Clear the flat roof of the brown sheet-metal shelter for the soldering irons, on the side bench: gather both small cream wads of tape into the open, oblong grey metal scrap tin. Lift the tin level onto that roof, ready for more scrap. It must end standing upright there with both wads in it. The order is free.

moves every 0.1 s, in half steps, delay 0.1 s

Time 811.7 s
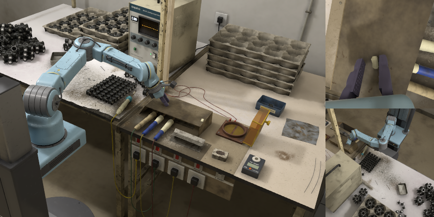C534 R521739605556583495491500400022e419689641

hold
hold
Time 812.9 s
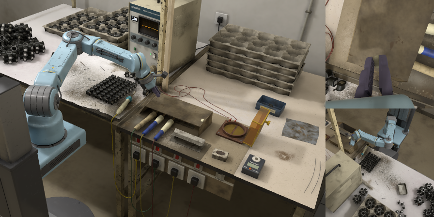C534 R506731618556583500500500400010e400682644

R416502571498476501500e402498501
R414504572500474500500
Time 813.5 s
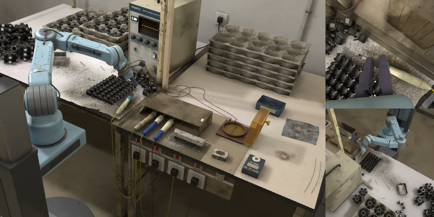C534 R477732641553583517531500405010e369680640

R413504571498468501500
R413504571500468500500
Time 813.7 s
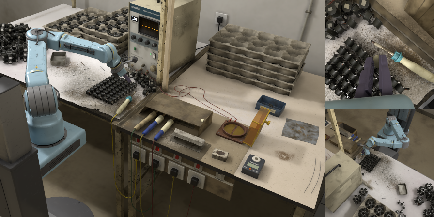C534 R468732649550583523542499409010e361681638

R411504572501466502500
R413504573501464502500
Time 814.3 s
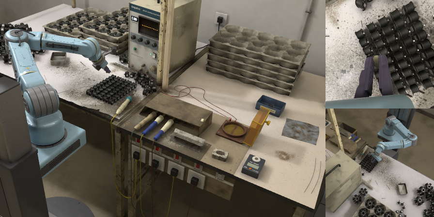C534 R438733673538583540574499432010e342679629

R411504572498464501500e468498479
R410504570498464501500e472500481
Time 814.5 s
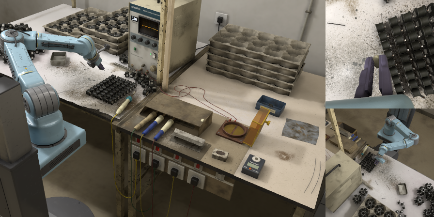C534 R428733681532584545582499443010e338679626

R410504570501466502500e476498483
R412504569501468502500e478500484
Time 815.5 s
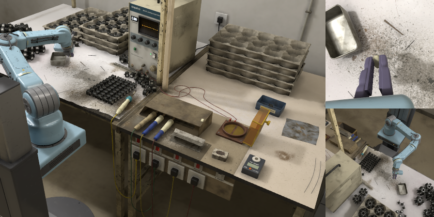C534 R379736719502584554600499498010e333684624

R420520563501478502500
R428522557500482500500
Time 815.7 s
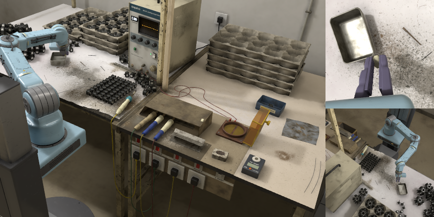C534 R370738726497584554600500507010e335687626

R445522543500488500500
R461518531
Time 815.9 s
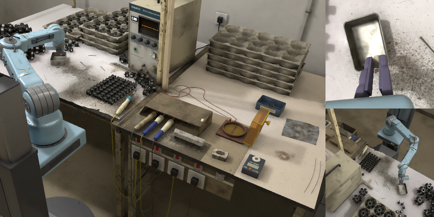C534 R362741731494584554599500512010e337690627

R481510518501498502500
hold
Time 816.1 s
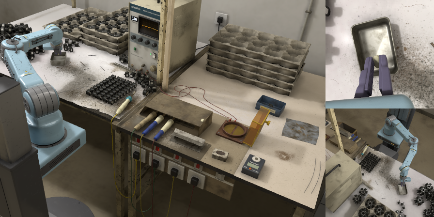C534 R360742733493584554599500513010e338691628

R500498500
hold
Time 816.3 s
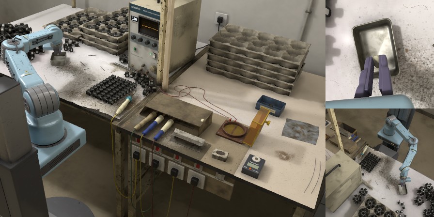C534 R360742733493584554599500513010e338691628

hold
hold
R498520497
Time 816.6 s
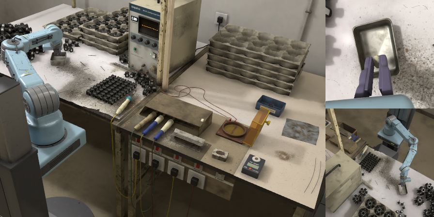C534 R360741733493584554599500513010e338691628

R493542495e492528496
R493550498e494538499
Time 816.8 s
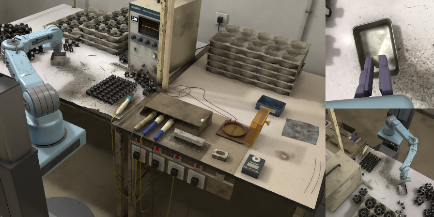C534 R360745732493584554599500513010e337694628

R496544498
R499534498
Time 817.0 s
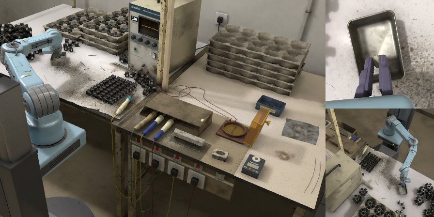C534 R359751732493584554599500513010e337697628

R500524500500500500510
R501512502
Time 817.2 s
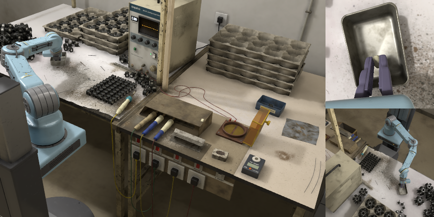C534 R359754732493584554599500513013e337699628

R503504500
hold
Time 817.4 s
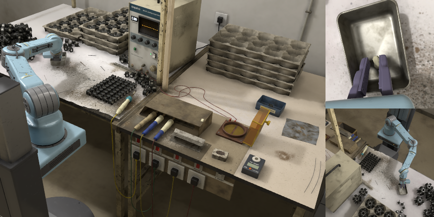C534 R359754732493584554599500513021e337699628

R503498500
R503480500
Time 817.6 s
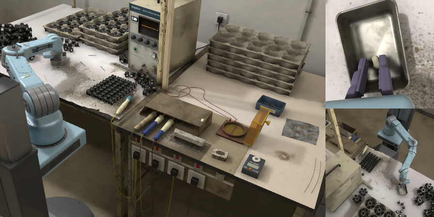C534 R359754732493584554599500513021e337699628

R503460500
R508442504503500500500
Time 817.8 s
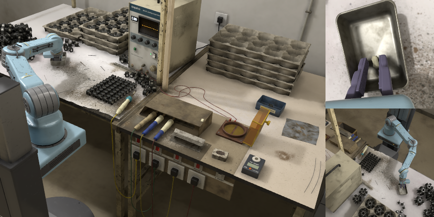C534 R360751732493584554599500513021e337696628

R517436509506498501500e508466504
R534446517506498501500e520476510
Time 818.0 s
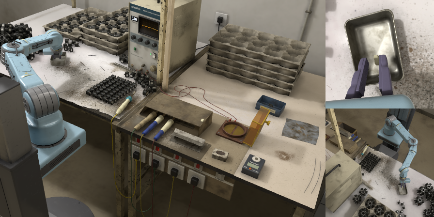C534 R361743733492583556599500513021e338692628

R543466522506498501507
R540488522506500501500
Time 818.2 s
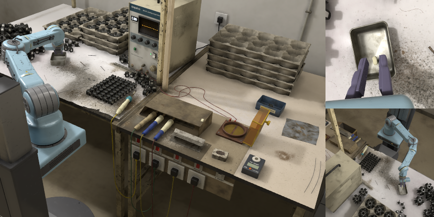C534 R366739735492581557599500514021e341690630

R531498517
R516504508
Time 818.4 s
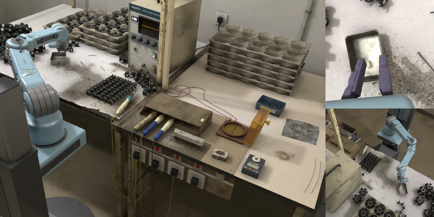C534 R370739737492581559599500513028e344690632

hold
R500500500
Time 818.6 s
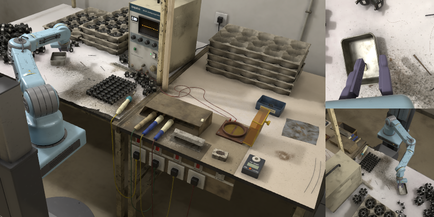C534 R370739738492581559599500514028e345691632

hold
hold
hold
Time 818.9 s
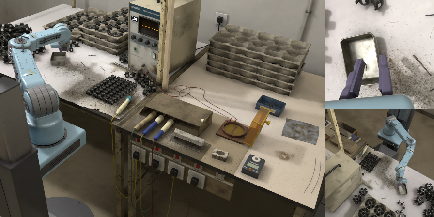C534 R370739738492581559599500513028e345691632

R497522505
R493546508
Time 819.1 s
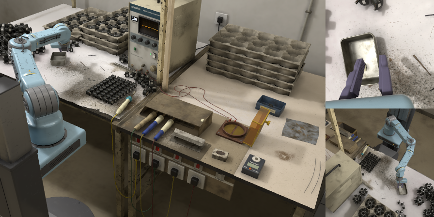C534 R370740738492580559599500513028e345692633

R495554507500498500500
R494546502e500532500
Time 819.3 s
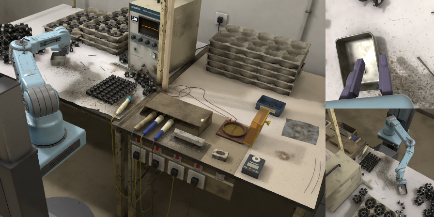C534 R369746739492581559599500514028e346695633

R493538501
R493528501
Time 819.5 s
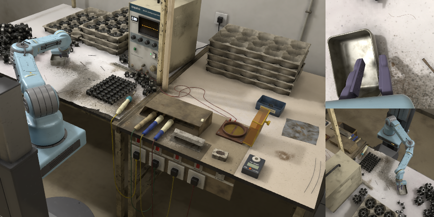C534 R368752739491580559599500514028e346698633

R499514498
hold
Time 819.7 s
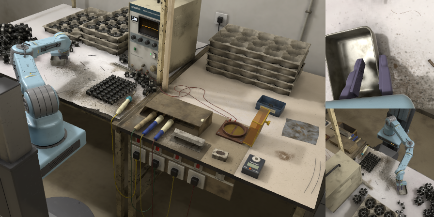C534 R368753739492580559599500514028e346699633

hold
R500498500500500500472
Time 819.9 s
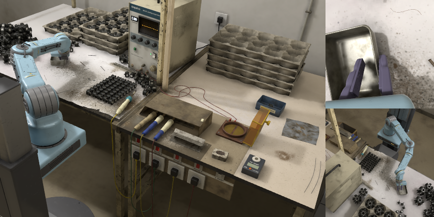C534 R368753739492580559599500514028e345699633

hold
hold
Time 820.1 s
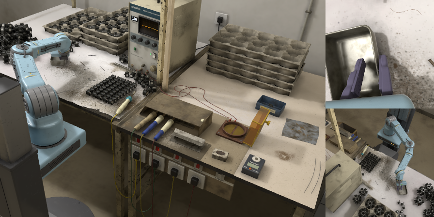C534 R368753739492580559599500514010e345699633

hold
hold
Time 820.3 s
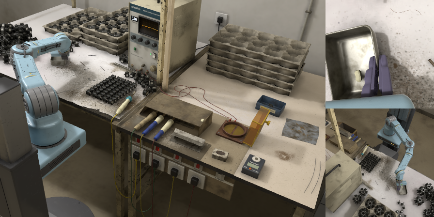C534 R368753739492580559599500514002e345699633

hold
R500498500
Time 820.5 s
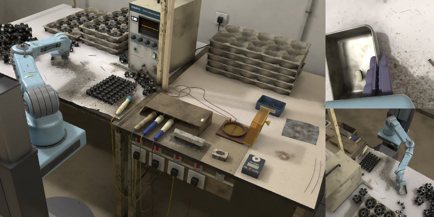C534 R368753739492580559599500514002e345699633

R500486500
R498468501
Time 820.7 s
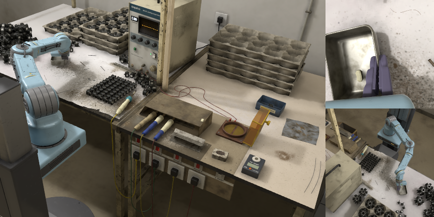C534 R368752739492580559599500514002e345698633

R500450500
R500442500
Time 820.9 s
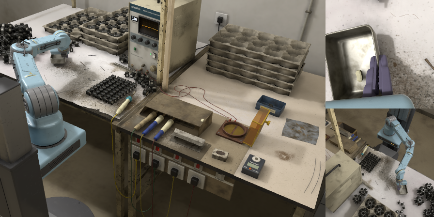C534 R368746739492580559599500514002e345695633

R500442500e498476497
R500452500e499482498
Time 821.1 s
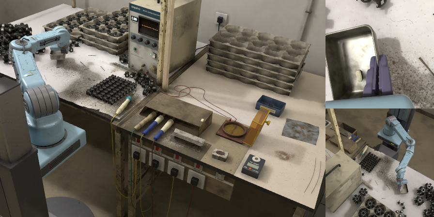C534 R368740739492580559599500514002e345692633

R500474500e500488500
Re502490499
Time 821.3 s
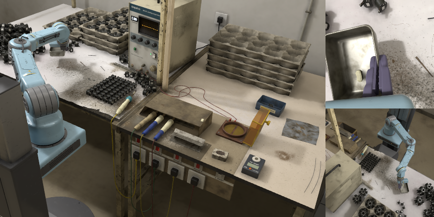C534 R368736739492580559599500514002e345690632

hold
hold
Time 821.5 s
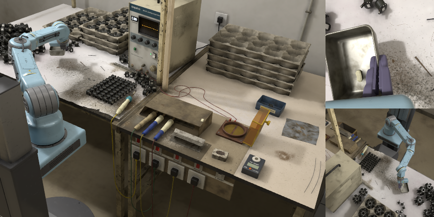C534 R368737739492580559599500514002e345690632

R521490481500504500500
R543480461500508500500
